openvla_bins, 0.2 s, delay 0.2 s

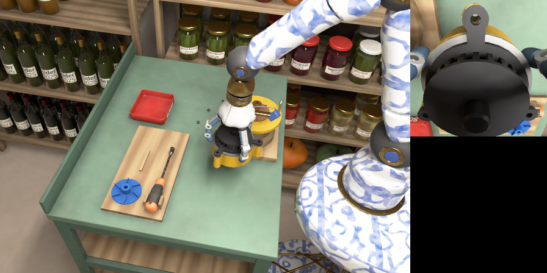R 75 13 978, -3 68 74, -65 54 -53, 104, tips 0 -63 147, 50 27 147, -53 29 147. Base. Camera 879, 3 -68 -73

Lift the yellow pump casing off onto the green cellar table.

125 149 146 128 128 128 161 128 128 128 128 128 128 128 128 128 128 128 128
